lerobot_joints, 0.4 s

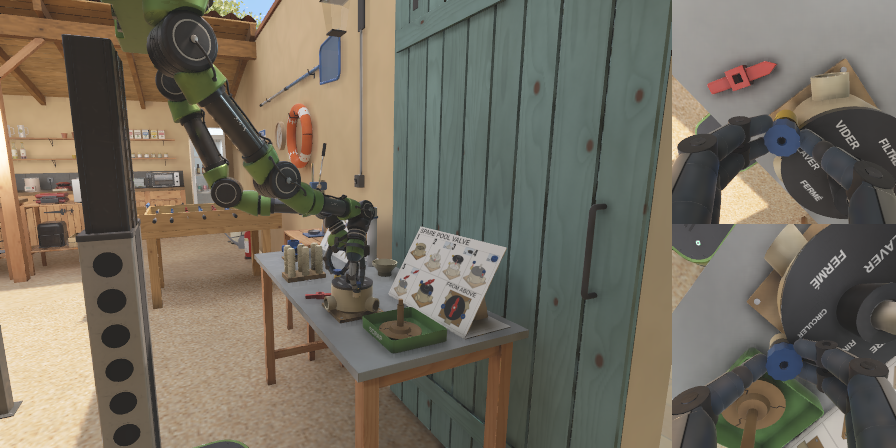R joints -18 32 44 -18 -106 -30, 575 -85 930, 6 6 -100, 66 75 9, 22, tips 0 -22 144, 12 17 146, -12 17 146. L joints -14 15 70 20 -56 142, 577 77 930, -7 7 -100, 71 -70 -9, 21, tips 0 20 145, 12 -18 146, -12 -19 146. Torso joints 836. Base. Camera 47 -1151 1329, 39 91 -17, 92 -40 -1
{"right_j1.pos": -18.3, "right_j2.pos": 32.0, "right_j3.pos": 43.8, "right_j4.pos": -17.6, "right_j5.pos": -106.1, "right_j6.pos": -30.5, "right_grip.pos": 17, "right_thumb_x.pos": 0.0, "right_thumb_y.pos": -21.6, "right_thumb_z.pos": 143.7, "right_index_x.pos": 11.5, "right_index_y.pos": 16.9, "right_index_z.pos": 145.9, "right_middle_x.pos": -11.5, "right_middle_y.pos": 17.3, "right_middle_z.pos": 146.1, "left_j1.pos": -13.5, "left_j2.pos": 15.0, "left_j3.pos": 70.5, "left_j4.pos": 20.4, "left_j5.pos": -56.4, "left_j6.pos": 142.0, "left_grip.pos": 17, "left_thumb_x.pos": 0.0, "left_thumb_y.pos": 20.0, "left_thumb_z.pos": 144.8, "left_index_x.pos": 11.5, "left_index_y.pos": -18.3, "left_index_z.pos": 146.2, "left_middle_x.pos": -11.5, "left_middle_y.pos": -18.7, "left_middle_z.pos": 146.1, "t1.pos": 836.3, "forward.pos": 0.0, "left.pos": 0.0, "turn_left.pos": 0.0}

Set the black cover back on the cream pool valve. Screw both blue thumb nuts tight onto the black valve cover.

{"right_j1.pos": -13.3, "right_j2.pos": 32.9, "right_j3.pos": 42.4, "right_j4.pos": 14.1, "right_j5.pos": -107.5, "right_j6.pos": 24.6, "right_grip.pos": 5, "right_thumb_x.pos": 0.0, "right_thumb_y.pos": -6.6, "right_thumb_z.pos": 139.3, "right_index_x.pos": 11.5, "right_index_y.pos": 3.5, "right_index_z.pos": 141.4, "right_middle_x.pos": -11.5, "right_middle_y.pos": 3.3, "right_middle_z.pos": 141.6, "left_j1.pos": -10.9, "left_j2.pos": 22.6, "left_j3.pos": 59.3, "left_j4.pos": 34.8, "left_j5.pos": -84.6, "left_j6.pos": 82.9, "left_grip.pos": 5, "left_thumb_x.pos": 0.0, "left_thumb_y.pos": 0.0, "left_thumb_z.pos": 135.7, "left_index_x.pos": 11.5, "left_index_y.pos": -2.0, "left_index_z.pos": 140.1, "left_middle_x.pos": -11.5, "left_middle_y.pos": -2.4, "left_middle_z.pos": 140.1, "t1.pos": 836.4, "forward.pos": 0.1, "left.pos": -0.1, "turn_left.pos": 0.0}
